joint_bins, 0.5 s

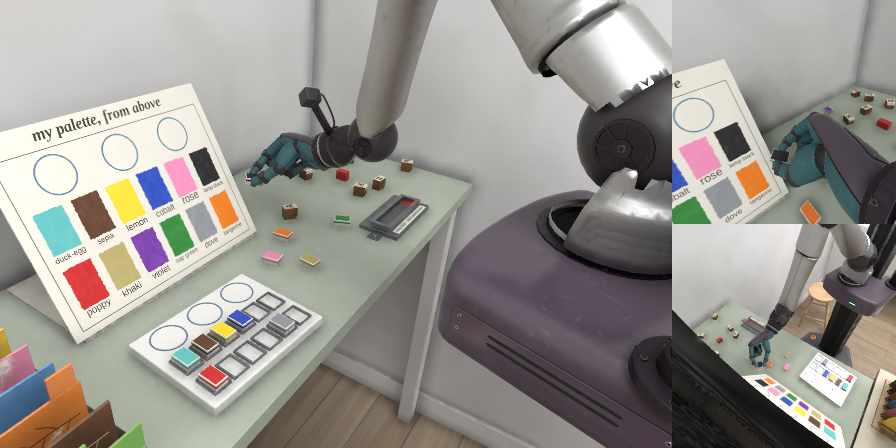R joints 4 54 -6 111 -25 -49 72, 621 22 107, 44 62 -65, 85 -52 7, 7, tips 15 31 124, 16 60 125, 7 45 63, -10 42 56, -22 42 51. Torso joints 738. Base. Camera -51 503 496, 60 -62 -50, -69 -72 6

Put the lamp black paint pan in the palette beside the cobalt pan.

99 120 134 170 206 102 104 0 128 128 128 128 128 128 128 128 128 128 128 128 128 128 128 128 128 128 128
